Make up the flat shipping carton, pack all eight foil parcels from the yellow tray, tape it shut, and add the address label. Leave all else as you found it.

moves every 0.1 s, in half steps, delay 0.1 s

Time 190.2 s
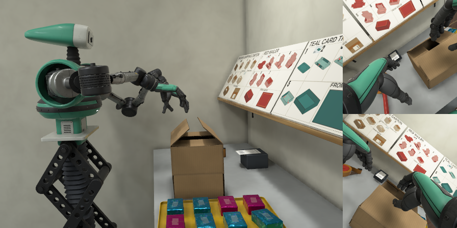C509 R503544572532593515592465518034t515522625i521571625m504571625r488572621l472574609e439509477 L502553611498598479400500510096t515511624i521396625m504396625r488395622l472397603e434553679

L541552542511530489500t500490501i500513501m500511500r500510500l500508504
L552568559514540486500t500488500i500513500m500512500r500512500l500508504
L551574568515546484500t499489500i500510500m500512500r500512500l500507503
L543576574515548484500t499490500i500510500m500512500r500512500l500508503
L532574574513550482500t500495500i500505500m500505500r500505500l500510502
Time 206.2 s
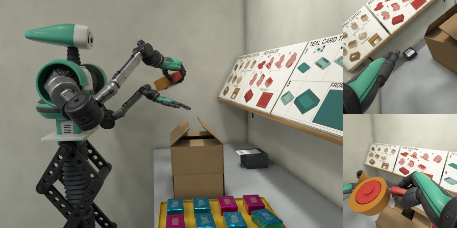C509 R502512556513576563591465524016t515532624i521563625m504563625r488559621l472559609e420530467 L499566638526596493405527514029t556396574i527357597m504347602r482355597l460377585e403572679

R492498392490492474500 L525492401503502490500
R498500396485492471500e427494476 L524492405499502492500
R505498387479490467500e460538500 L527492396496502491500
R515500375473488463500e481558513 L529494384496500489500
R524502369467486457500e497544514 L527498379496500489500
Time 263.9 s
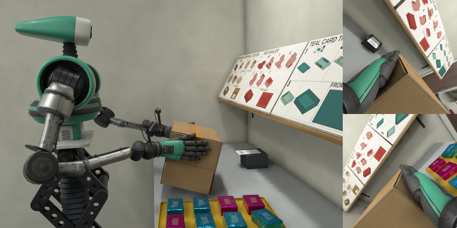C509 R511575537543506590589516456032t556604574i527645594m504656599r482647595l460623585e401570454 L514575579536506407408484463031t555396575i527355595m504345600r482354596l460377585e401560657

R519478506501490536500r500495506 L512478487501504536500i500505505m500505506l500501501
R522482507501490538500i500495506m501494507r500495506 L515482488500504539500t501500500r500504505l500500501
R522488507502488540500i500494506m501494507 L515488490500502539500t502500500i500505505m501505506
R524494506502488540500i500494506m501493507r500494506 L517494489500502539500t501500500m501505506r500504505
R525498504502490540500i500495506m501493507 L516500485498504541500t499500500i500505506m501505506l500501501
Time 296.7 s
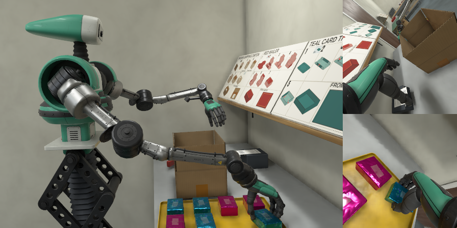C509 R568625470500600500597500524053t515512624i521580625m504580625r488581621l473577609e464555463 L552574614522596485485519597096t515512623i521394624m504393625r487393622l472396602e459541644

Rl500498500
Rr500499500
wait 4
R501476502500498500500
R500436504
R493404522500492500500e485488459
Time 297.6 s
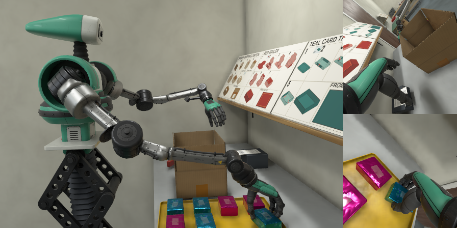C509 R568621471500600500597500525052t515512624i521579625m504579625r488580621l473575609e463554461 L552574614522596485485519597096t515512623i521394624m504393625r487393622l472396602e459541644

R488390549501484502500
R484388572501476502500
R481392582501472502500
R479394587501470502500
R476398590501468502500
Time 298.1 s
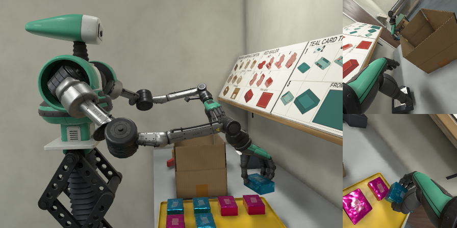C509 R564593486500600500591500542052t515512624i521579625m504579625r488580621l473575609e462550455 L552574614522596485485519597096t515512623i521394624m504393625r487393622l472396602e459540644

R473402593501464502500
R468410597500462500500
R462418604501460502500
R458430610501456504500
R451446614503456507500
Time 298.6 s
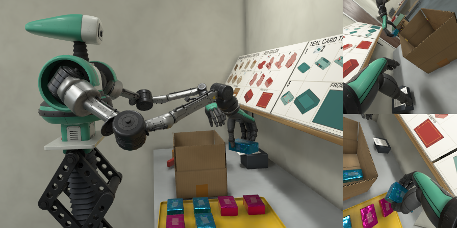C509 R556569513499600500571501570052t515512624i521579625m504579625r488580621l473575609e470545461 L552574614522596485485519597096t515512623i521394624m504393625r487393622l472396602e459540644

R446462618504456511500
R442476620504454509500
R440490621503452507500
R440504621503450503500
R444518619504448494500
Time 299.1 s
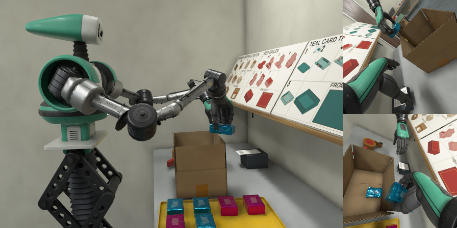C509 R541562545492600500534503594052t515512624i521579625m504579625r488580621l473575609e476543478 L552574614522596485485519597096t515512623i521394624m504393625r487393622l472396602e459540644

R451526608503452490500
R458528588501460491500
R472518557501472491500
R488508524
R497502503502498499500
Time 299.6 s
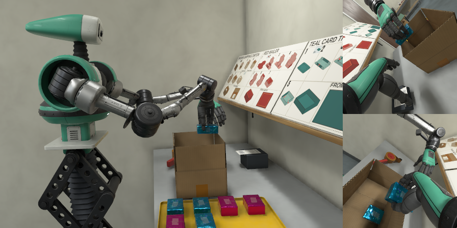C509 R531567568500600499498501600052t515512624i521579625m504579625r488580621l473575609e477545489 L552574615522596485485519597096t515512623i521394624m504393625r487393622l472396602e459540644

Rt499512499r500499500
hold
hold
R501530502
R501564504
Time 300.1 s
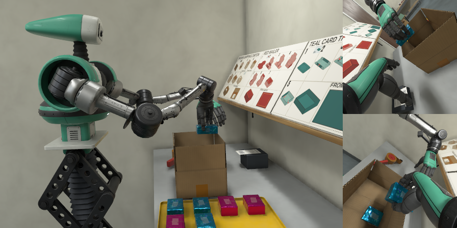C509 R531568568500600500498500600052t514512624i521579625m504579625r488580622l473575609e476546489 L552574615522596485485519597096t515512623i521394624m504393625r487393622l472396602e459540644

R500586506
R500594506
R500600506e485524506
R500600506
R501600508t501512499
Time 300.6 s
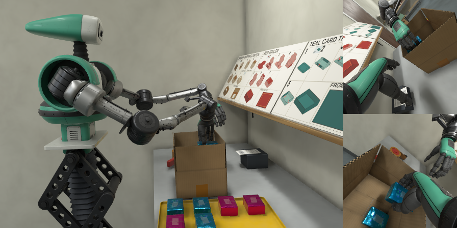C509 R531593570500600500498500600052t514512624i521579625m504579625r488580622l473575609e472553491 L552574614522596485485519597096t515512623i521394624m504393625r487393622l472396602e459540644

R499600509
R500594506
R500586504
R499566503
R500542500
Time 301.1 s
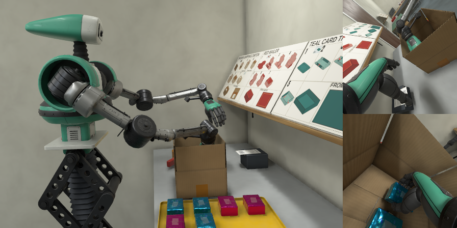C509 R531619572499600500498500600052t515512624i521579625m504579625r488580622l473575609e469556499 L552574615522596485485519597096t515512623i521394624m504393625r487393622l472396602e459540644

R500520500
hold
hold
hold
R500502500t501506500i500496500m500498500
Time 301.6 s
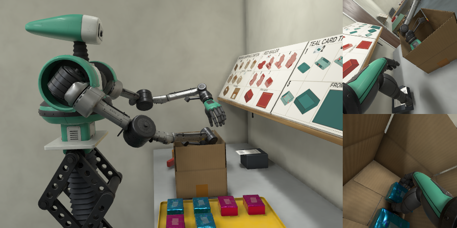C509 R531623572500600500498500600052t515512624i521579625m504579625r488580622l473575609e468556500 L552574615522596485485519597096t515512623i521394624m504393625r487393622l472396602e459540644

Rt500501500i500499500m500499500r500499500e506494498
R500502500t500499500i500501500m500501500r500501500l500501500
Rt500499500i500502500m500502500r500502500l500502500
R500498500t500499500i500502500m500503500r500503500l500503500
R500490500t500498500i500503500m500503500r500504500l500504500
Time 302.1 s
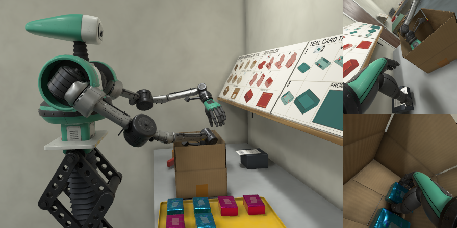C509 R531624572500600500498500600056t515510624i521581625m504581625r488581622l473576609e469555500 L552574614522596485485519597096t515512623i521394624m504393625r487393622l472396602e459540644

R499454498t500492500i500508500m500508500r500509500l500512500e509496473
R500416496t500492500i500510500m500509500r500510500l500516499
R500390494
R499376492t500498500
R498370490
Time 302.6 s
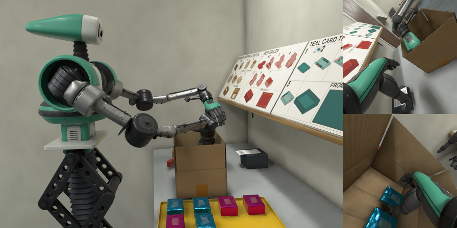C509 R531601571501600500499500600075t515501624i522592625m504591625r488592622l473593608e472553491 L552574614522596485485519597096t515512623i521394624m504393625r487393622l472396602e459540644

R498370490m500501500
R500370487501502502500
R498374477501506504500
R493400441505524507500
R490430404510542509500
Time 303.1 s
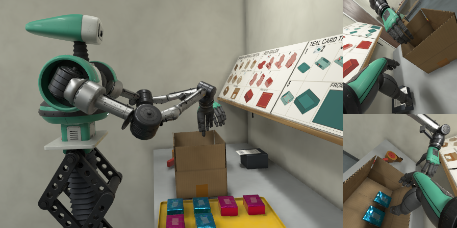C509 R530570566500600501503499600075t515501624i522592625m504592625r488592622l473593608e476546486 L552574615522596485485519597096t515512623i521394624m504393625r487393622l472396602e459540644

R485454380515554511500
R481470370516558513500
R481490368516562515500
R482510372515566516500
R482532377513566519500
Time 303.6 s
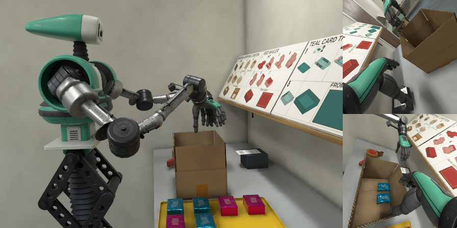C509 R525562530494598519559488580075t515501624i522592625m504592625r488593622l473593608e457553451 L552574614522596485485519597096t515512623i521394624m504393625r487393622l472396602e459540644

R481552381511566519500
R484568389509564518500e399508435
R488580400507562519500
R491598418505558519500
R493612436503552520500
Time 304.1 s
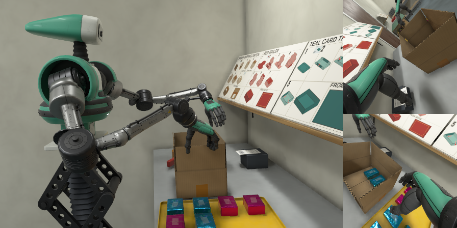C509 R521581503492594533595497531075t515501624i522592625m504592625r488593622l473593608e431555436 L552574614522596485485519597096t515512623i521394624m504393625r487393622l472396602e459541644

R494622451501546519500
R497622463499538515500
R497606475500526511500
R497584486498516507500
R498548494
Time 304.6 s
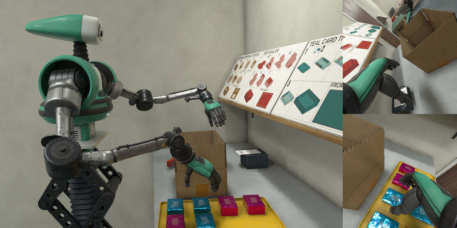C509 R520610494490593536600510502075t515501624i522592625m504592625r488593622l473593608e423561439 L552574614522596485485519597096t515512623i521394624m504393625r487393622l472396602e459541644

R499516498
hold
hold
R497514499500502500500
R495530498500504500500
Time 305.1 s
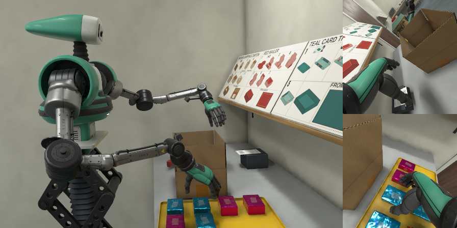C509 R520613493491593536600510500075t515501624i522592625m504592625r488593622l473593608e422562440 L552574615522596485485519597096t515512623i521394624m504393625r487393622l472396602e459541644

R496542500500504500500
R499544498
R499540498
R500530500
R500518500
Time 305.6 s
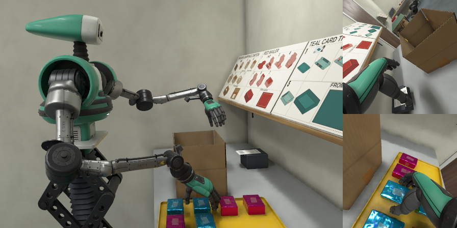C509 R519624493491593536599510499075t515501624i522592625m504592625r488593622l473593608e421565443 L552574614522596485485519597096t515512623i521394624m504393625r487393622l472396602e459541644

hold
hold
hold
Rt500505500i499494500m500495500r500495500l500490502
hold
Rt500505500i500495500m500495500r500495500
